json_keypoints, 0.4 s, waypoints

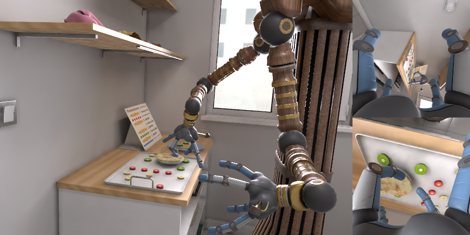R 473 -44 75, 19 -14 -97, 57 82 -1, 49, tips 0 -34 164, 146 0 157, 0 35 163, -146 0 158. L 239 561 142, 92 -31 -25, 39 62 67, 195, tips 0 110 179, 110 0 179, 0 -110 179, -110 0 179. Base. Camera 213 1417 512, 20 -97 -16, -98 -21 5
{"right": {"points": [450.1, -27.2, 191.3, 453.4, -72.3, 75.0, 492.8, -15.7, 74.5], "thumb": [0.0, -34.1, 163.9], "index": [146.0, 0.0, 157.4], "middle": [-0.1, 34.6, 163.4], "ring": [-145.8, 0.0, 157.6]}, "left": {"points": [128.9, 598.0, 172.8, 281.5, 628.6, 215.1, 196.6, 494.1, 69.8], "thumb": [0.0, 109.7, 178.9], "index": [109.7, 0.0, 178.9], "middle": [-0.4, -110.0, 178.8], "ring": [-109.8, 0.0, 178.8]}, "base": [0.0, 0.0, 0.000]}

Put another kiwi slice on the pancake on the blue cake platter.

{"right": {"points": [440.1, -3.3, 152.7, 449.9, -50.6, 37.6, 487.1, 7.5, 37.6], "thumb": [0.0, -34.0, 164.0], "index": [146.0, 0.0, 157.5], "middle": [-0.1, 34.8, 163.6], "ring": [-146.3, 0.0, 157.3]}, "left": {"points": [128.9, 598.3, 172.3, 281.4, 628.8, 215.0, 196.8, 494.4, 69.5], "middle": [0.0, -109.8, 178.8]}, "base": [0.1, 0.1, 0.000]}
